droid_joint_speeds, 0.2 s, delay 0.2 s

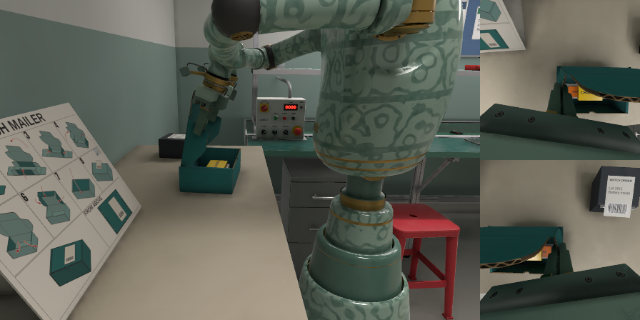R joints 70 49 -79 121 84 -102 94, 455 -192 180, 35 1 -94, 15 -99 4, 2. L joints 92 20 -103 107 88 -88 103, 468 32 181, 35 -6 -93, -26 -96 -4, 2. Torso joints 385. Base. Camera 334 938 361, 2 -96 -28, -100 -3 1

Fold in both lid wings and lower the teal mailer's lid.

[-0.25, -0.01, -0.14, 0.36, -0.73, -0.19, 0.97, 1.00, -0.07, -0.13, -0.23, 0.33, -0.55, -0.33, 1.28, 1.00, 0.000, 0.000, 0.000, 0.00]
